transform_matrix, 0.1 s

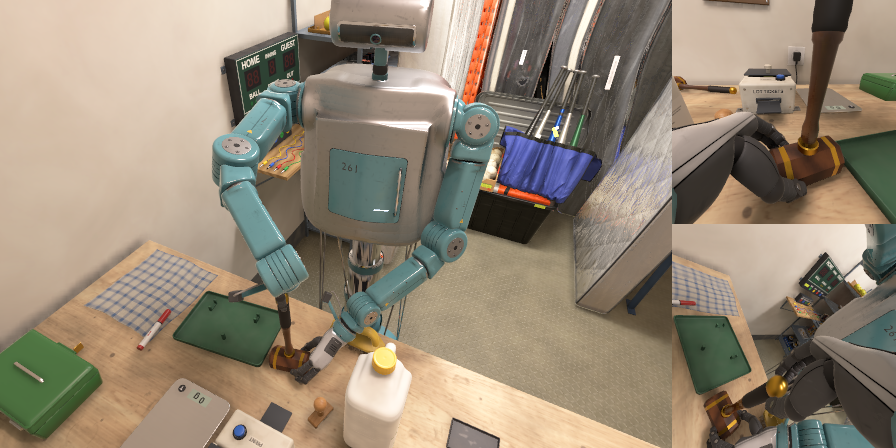R 441 -108 1187, -1 1 -100, -92 -40 0, 32, tips 15 23 124, 24 70 126, 7 70 125. L 442 -83 933, 2 -67 -74, -100 -3 0, 49, tips 15 -13 124, 21 -77 125, 4 -78 125. Base. Camera 910 142 1829, -74 -20 -64, -27 96 1
right matrix: 0.400 -0.916 -0.006 0.441 -0.916 -0.400 0.008 -0.108 -0.010 0.003 -1.000 1.187; gripper: 0.032; thumb: 0.015 0.023 0.124; index: 0.024 0.070 0.126; middle: 0.007 0.070 0.125
left matrix: 0.022 -1.000 0.022 0.442 -0.740 -0.031 -0.672 -0.083 0.672 -0.001 -0.740 0.933; gripper: 0.049; thumb: 0.015 -0.013 0.124; index: 0.021 -0.077 0.125; middle: 0.004 -0.078 0.125
base: 0.000 0.000 0.000

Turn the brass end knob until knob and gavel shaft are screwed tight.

right matrix: 0.408 -0.913 -0.002 0.442 -0.913 -0.408 0.001 -0.109 -0.001 0.002 -1.000 1.187; index: 0.023 0.070 0.126; middle: 0.007 0.069 0.125
left matrix: 0.024 -0.999 0.021 0.441 -0.742 -0.032 -0.669 -0.082 0.669 0.000 -0.743 0.930; gripper: 0.034; thumb: 0.017 -0.049 0.115; index: 0.021 -0.053 0.120; middle: 0.005 -0.064 0.122
